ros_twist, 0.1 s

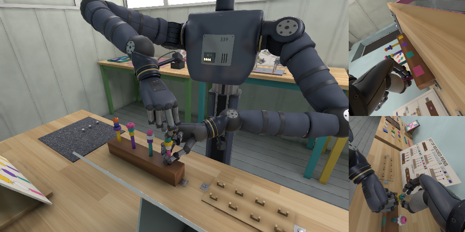R 524 -10 152, 5 4 -100, 57 82 6, 21, tips 15 29 124, 24 65 126, 7 65 125, -10 40 66, -21 40 59. L 533 -4 65, 96 -11 -26, 12 99 0, 0, tips 15 -40 123, 24 -54 126, 6 -50 124, -10 -43 56, -22 -42 51. Base. Camera 885 204 407, -79 -41 -46, -45 89 -3

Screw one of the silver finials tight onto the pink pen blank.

right_twist: {linear: {x: 0.000, y: 0.000, z: 0.000}, angular: {x: 0.00, y: 0.00, z: -0.18}}
right_gripper: {position: 0.013}
right_thumb: {thumb_x: 0.000, thumb_y: 0.000, thumb_z: 0.000}
right_index: {index_x: 0.000, index_y: 0.000, index_z: 0.000}
right_middle: {middle_x: 0.000, middle_y: 0.000, middle_z: 0.000}
right_ring: {ring_x: 0.000, ring_y: 0.000, ring_z: 0.000}
right_little: {little_x: 0.000, little_y: 0.000, little_z: 0.000}
left_twist: {linear: {x: 0.000, y: 0.000, z: 0.000}, angular: {x: 0.00, y: 0.00, z: 0.00}}
left_gripper: {position: 0.000}
left_thumb: {thumb_x: 0.000, thumb_y: 0.000, thumb_z: 0.000}
left_index: {index_x: 0.000, index_y: 0.000, index_z: 0.000}
left_middle: {middle_x: 0.000, middle_y: 0.000, middle_z: 0.000}
left_ring: {ring_x: 0.000, ring_y: 0.000, ring_z: 0.000}
left_little: {little_x: 0.000, little_y: 0.000, little_z: 0.000}
cmd_vel: {linear: {x: 0.000, y: 0.000}, angular: {z: 0.00}}
